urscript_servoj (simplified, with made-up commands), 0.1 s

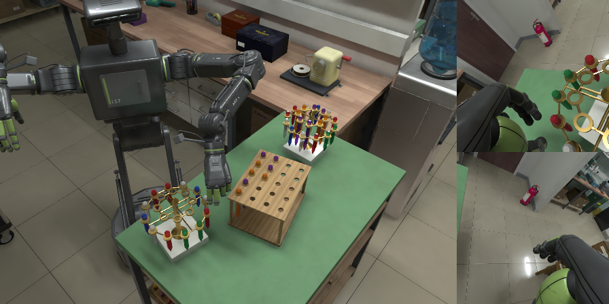R joints 129 68 -82 114 -85 98 -134, 397 -299 414, -1 1 -100, 100 0 -1, 96, tips 15 -12 123, 21 106 124, 4 106 125, -13 107 122, -28 104 102. L joints 115 44 -116 92 81 -52 47, 596 215 217, 1 -1 -100, -99 12 -1, 23, tips 15 -28 124, 24 -66 126, 6 -66 125, -10 -40 66, -22 -39 60. Torso joints 460. Base. Camera 1297 84 1067, -71 18 -68, 25 97 0
right: servoj([2.2486, 1.1932, -1.4379, 1.9820, -1.4879, 1.7164, -2.3407])
right: rq_move(0)
right: set_thumb([0.015, -0.012, 0.123])
right: set_index([0.021, 0.106, 0.124])
right: set_middle([0.004, 0.106, 0.125])
right: set_ring([-0.013, 0.107, 0.122])
right: set_little([-0.028, 0.104, 0.102])
left: servoj([2.0004, 0.7667, -2.0265, 1.6050, 1.4063, -0.9134, 0.8218])
left: rq_move(193)
left: set_thumb([0.015, -0.028, 0.124])
left: set_index([0.024, -0.066, 0.126])
left: set_middle([0.006, -0.066, 0.125])
left: set_ring([-0.010, -0.040, 0.066])
left: set_little([-0.022, -0.039, 0.060])
set_torso([0.460])
set_base([0.000, 0.000, 0.0000])

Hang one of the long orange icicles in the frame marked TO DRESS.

right: servoj([2.2478, 1.1927, -1.4386, 1.9825, -1.4892, 1.7156, -2.3406])
left: servoj([2.0311, 0.9007, -2.0525, 1.6846, 1.3774, -0.9401, 0.8224])
left: rq_move(194)
left: set_thumb([0.015, -0.027, 0.125])
left: set_little([-0.021, -0.039, 0.060])
set_base([0.000, 0.000, -0.0003])
